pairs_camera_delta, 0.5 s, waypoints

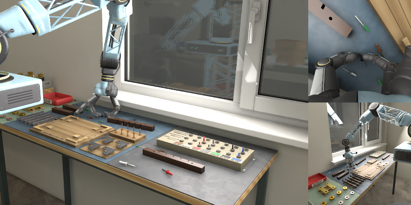R -250 70 1568, -13 99 9, -98 -11 -18, 13, tips 0 -19 156, 30 124 157, 0 18 160, -30 122 159. Camera 509, 2 -96 -27

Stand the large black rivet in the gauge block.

position x=-2 y=+2 z=+0 rotation rx=-0.1 ry=-0.2 rz=+0.2 grip=-11 thumb thumb_x=+0 thumb_y=+4 thumb_z=+1 index index_x=+0 index_y=+0 index_z=+0 middle middle_x=+0 middle_y=-8 middle_z=+0 ring ring_x=+0 ring_y=+3 ring_z=-3
